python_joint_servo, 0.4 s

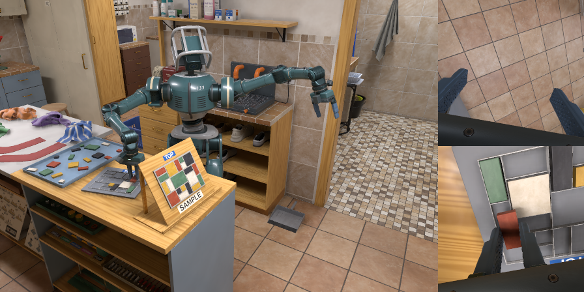R joints 81 36 -86 72 -96 87 47, 561 -235 915, -1 0 -100, -18 -98 0, 23. L joints -23 116 25 57 94 -88 -82, 417 693 1183, 13 34 -93, 85 45 28, 110. Torso joints 405. Base. Camera 1945 214 1756, -90 -2 -44, -3 100 0
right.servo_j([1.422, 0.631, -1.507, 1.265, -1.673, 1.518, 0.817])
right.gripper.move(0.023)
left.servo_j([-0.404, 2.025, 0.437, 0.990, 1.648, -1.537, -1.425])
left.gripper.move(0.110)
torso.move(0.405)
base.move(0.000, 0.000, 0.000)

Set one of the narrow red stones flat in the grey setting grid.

right.servo_j([1.418, 0.596, -1.509, 1.224, -1.681, 1.510, 0.849])
right.gripper.move(0.018)
